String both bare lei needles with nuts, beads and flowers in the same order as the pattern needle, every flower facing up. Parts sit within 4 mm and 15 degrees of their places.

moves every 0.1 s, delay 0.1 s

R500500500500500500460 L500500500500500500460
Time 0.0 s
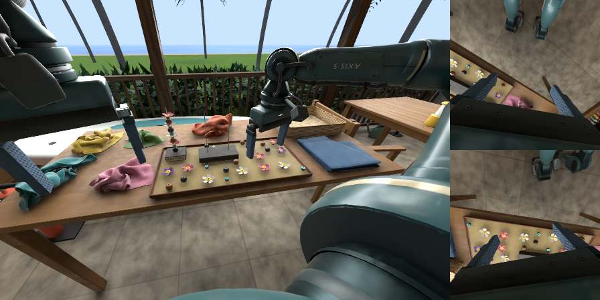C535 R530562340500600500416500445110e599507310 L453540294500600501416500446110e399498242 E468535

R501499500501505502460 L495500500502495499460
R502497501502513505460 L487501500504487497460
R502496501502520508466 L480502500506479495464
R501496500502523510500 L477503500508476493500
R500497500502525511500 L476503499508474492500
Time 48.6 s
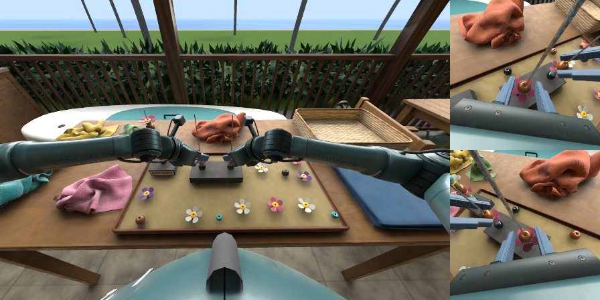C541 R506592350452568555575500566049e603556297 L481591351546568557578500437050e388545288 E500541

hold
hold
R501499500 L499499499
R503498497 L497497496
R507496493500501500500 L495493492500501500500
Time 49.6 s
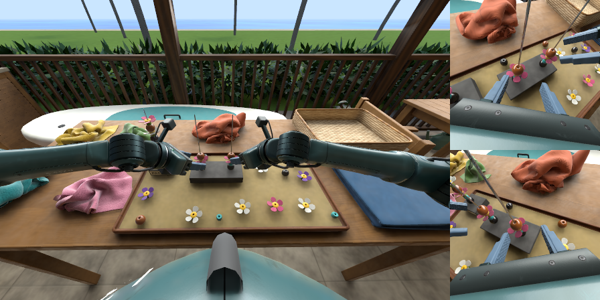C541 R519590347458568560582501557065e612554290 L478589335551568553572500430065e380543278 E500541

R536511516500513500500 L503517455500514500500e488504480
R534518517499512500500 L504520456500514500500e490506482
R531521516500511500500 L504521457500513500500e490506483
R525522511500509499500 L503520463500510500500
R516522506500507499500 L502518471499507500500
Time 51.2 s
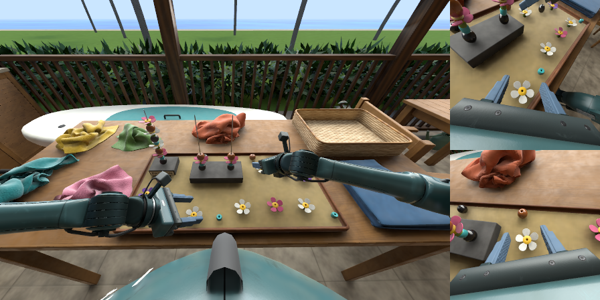C541 R538609355473568568593501535061e617561282 L480609307563568537551500414061e375552267 E500541

R500515500500500500497 L500516500500500500497
R500509500 L500510500
R499505500500500500497 L500505500500500500497
hold
R500501500500500500497 L500501500500500500497
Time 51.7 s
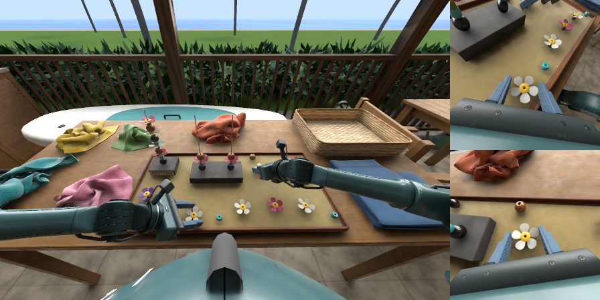C541 R537613355473568568593501536055e616564282 L480613307563568537551500414055e375554267 E500541

hold
R501500500500500500497 L500500500500500500497
hold
hold
R500499500 L499499500
R500497500 L499497500
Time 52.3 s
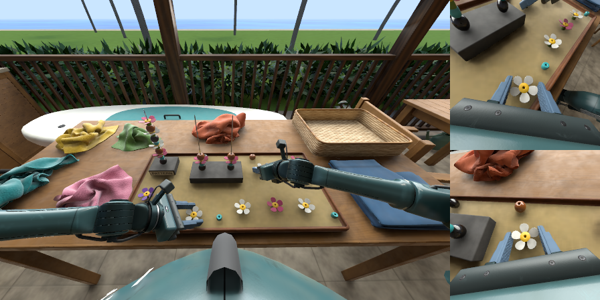C541 R537613355473568568593501536052e616564281 L480614307563568537551500414051e375554267 E500541

R499493500 L500492500
R499487500500499500500 L500487501
R498477500500498500500e503486503 L500477504e498486502
R496467500500497500500e503481504 L500467508500499500500e497480504
R493457499500496500500e503479505 L500457512500498500500e499477504
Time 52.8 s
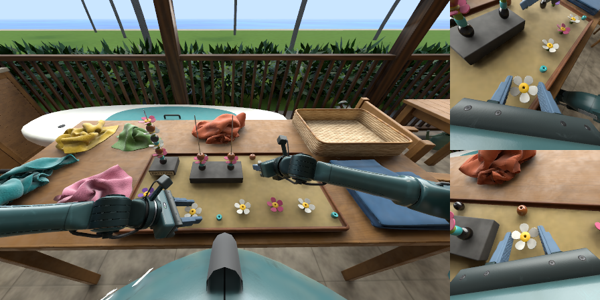C541 R537606355472568568593501537052e617559283 L480606308563568537551500414051e375549267 E500541

R491451498500495500500e502478505 L500451516500496500500e499477505
R490448498500494500500e501476506 L500448519500494500500e501477507
R489448498500493500500 L501448521500493500500
R487448498500492500500 L501449522500491500500
R485449498500492500500 L500450523500490500500
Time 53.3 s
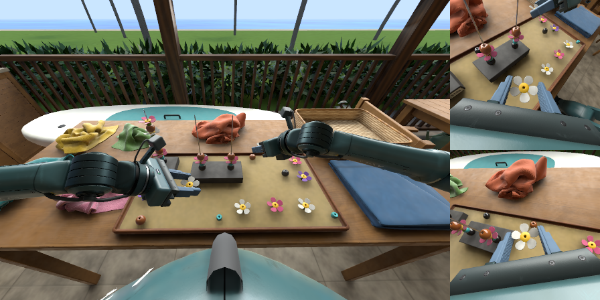C541 R532580354465568565588501547052e618547286 L480580317559568543559500419051e376537271 E500541

R485449498500492500500 L500450524500490500500
R483450497500492500500 L501450526500490500500e511476515
R481450497500493500500 L501452529500490500500e513473515
R478452496500493500500 L501454532501490500500
R473455496500494500500e480475517 L502458536501492500500
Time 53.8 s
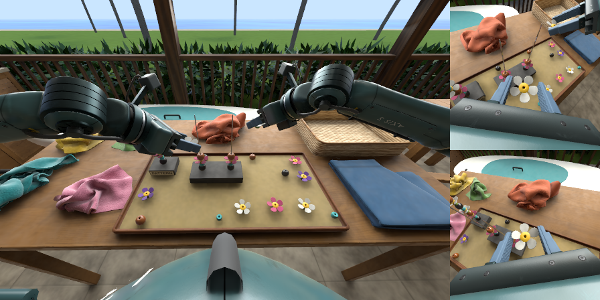C541 R523554352457568559581501558052e612536292 L480554330550568553573500431051e382525279 E500541

R468462496500494500500 L503464539500494500500
R466479497500496500500 L502479539
R469497498500497500500 L501493535
R478508499 L501505524
R488510500 L501509514
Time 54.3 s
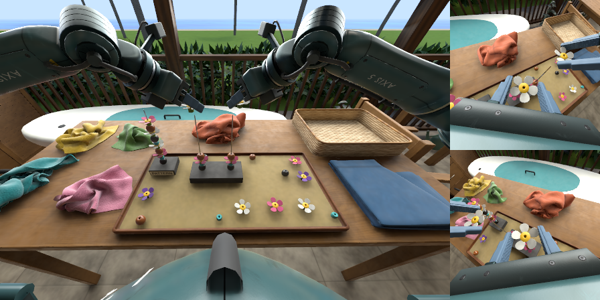C541 R507542350452568555576500565052e601530300 L481542349546568556577499437051e389522287 E500541

R496508499 L501508506
R499505500 L500505502501499499500
R500503500
hold
hold
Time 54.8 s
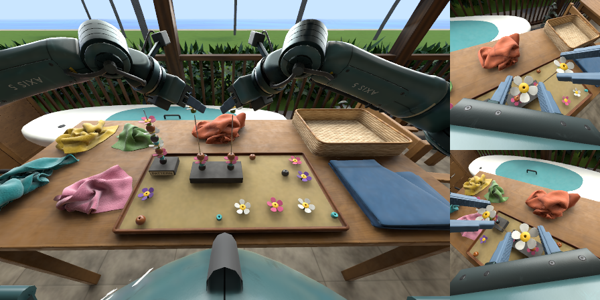C541 R505546350452568555576500565052e600531301 L481545351546568557578500437051e389523287 E500541

hold
R500501500 L501501500
R500503500 L501503499
R500505500 L501506499
R500506500 L500506499
R500506500 L500506500
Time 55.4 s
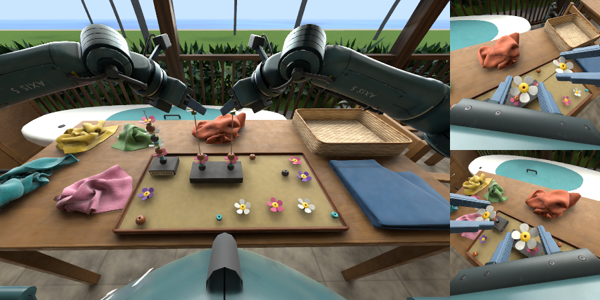C541 R505547350452568556576500565052e600532301 L481547351546568557578500437051e389524287 E500541

R500506500 L500506500
R500505500 L500505500
hold
hold
hold
R500506500 L500507500
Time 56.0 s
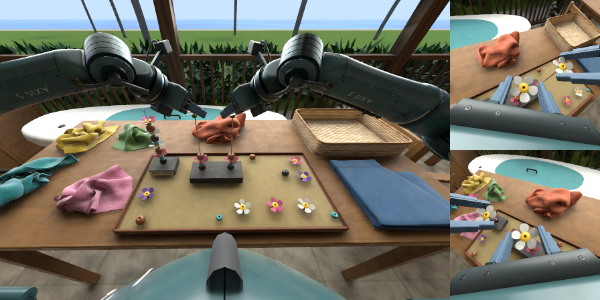C541 R505549350452568555576500565052e601533301 L481549351546568557578499437051e389525287 E500541

R500514500 L500514500
R500524500 L500524500e498505499
R500531500 L500530500e497509499
R500538500 L500537500
R500543500 L500543500
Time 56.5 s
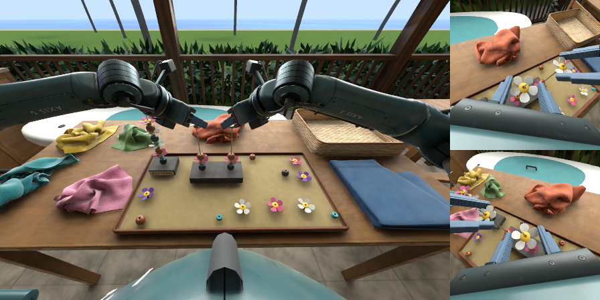C541 R505562350452568556576500565052e602540300 L481562351546568557578500437051e388529287 E500541

R500545500e505519496 L500545500
R500543499e504518496 L500544499
R500537499 L500537499
R500530500 L500530499
R500520500 L500519500
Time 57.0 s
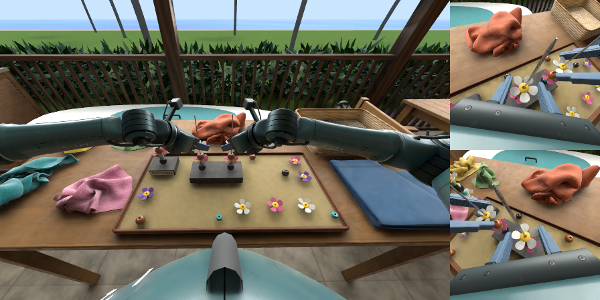C541 R505582350452568555576501565052e603550299 L481582351547568557578499437051e388539288 E500541

R501512500 L500512500
R500505500 L500505500
hold
R500500500
hold
R500500500500499500509 L500500500500500500509
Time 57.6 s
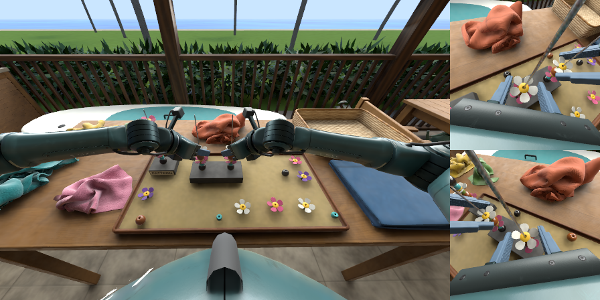C541 R506586350452568555576501565052e603552298 L481585351547568557578499437051e388541288 E500541

hold
R500500500500500500500
hold
R501500499
R504498496 L498497498
R509495491499498500500 L496494495
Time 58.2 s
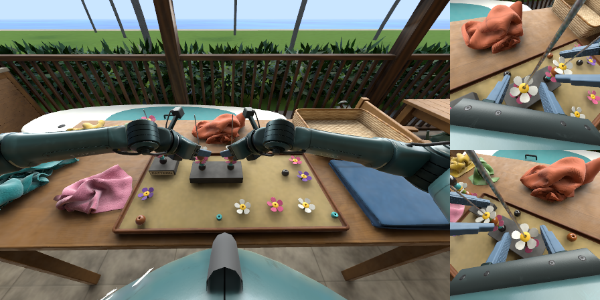C541 R506586350452568555576501565061e604551298 L481585351547568557578499437060e387541287 E500541

R518494485499496499500 L495491489500499501500
R526495481498494498500 L494490484499498501500e493492493
R535497477497491498500 L496491477498497501500e493492493
R541499474497488497500 L500495472498496501500e496496496
R545503473497486496500 L505502470498495501500e500501502
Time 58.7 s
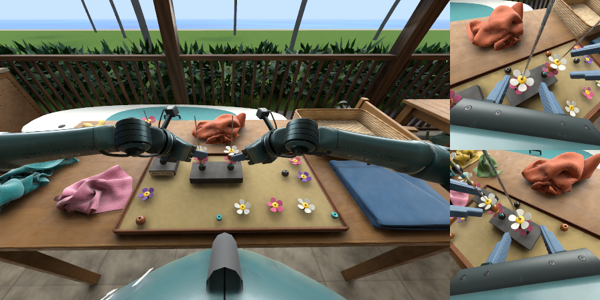C541 R519584341448571548568501573061e618547285 L479582343544569557580499440060e384539284 E500541

R546505474496484495500 L509507471498495502500
R545506476496483495500 L511511473498495502500
R545507476496483495500 L513513474498494502500
R544509477497483494500 L514514475497494501500
R544510478497483494500 L515516476497494501500
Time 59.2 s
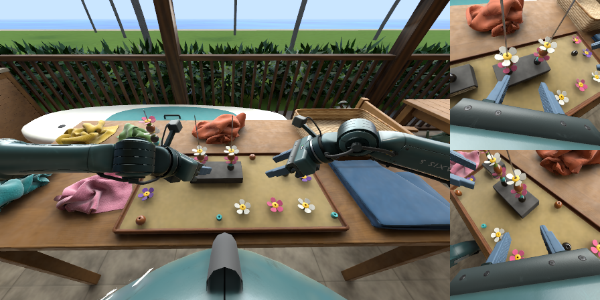C541 R542586328444578528545501589061e631543263 L484586328536572559585500448060e390542290 E500541

R544512478497483494500 L515517478497495501500e525508520
R545513477498483494500 L516517478498495502500e527509522
R546514477499483494500 L515517478498495502500
R545516476499484494500 L514518477498496501500
R545519477499485494500 L514518477498497500500
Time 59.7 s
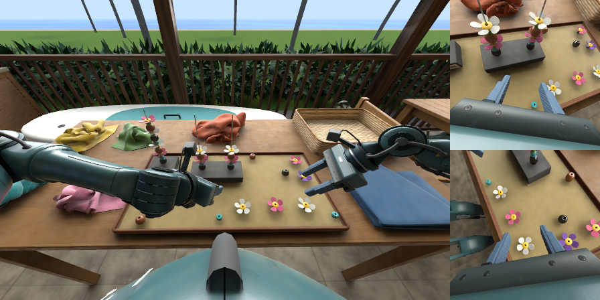C541 R565592316447584509517500598061e636541247 L492594316529575559590499456060e404548300 E500541

R543521478499487495500 L513519478499497500500
R536521481499490496500 L510518481
R528519485500493497500 L507516485
R518516490500496498500 L504512491
R511513494 L502509495
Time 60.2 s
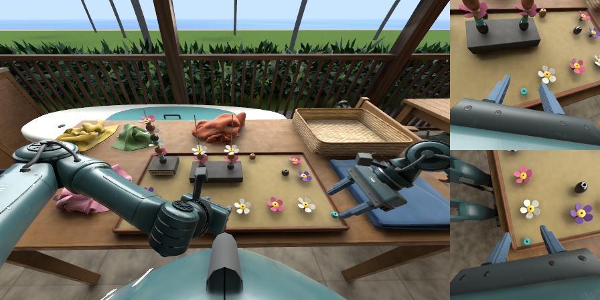C541 R584602306452588500499500600061e636539238 L498603306527576559591499459060e414557304 E500541

R505508498 L501506498
R502505499
R500502500 L500501500
hold
hold
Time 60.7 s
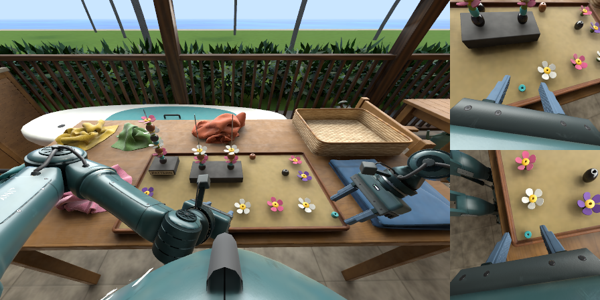C541 R586605305452588499499500600061e636539238 L498605306527576559591499459060e414558304 E500541

R500500500500500500467 L500500500500500501468
hold
L500500500
hold
hold
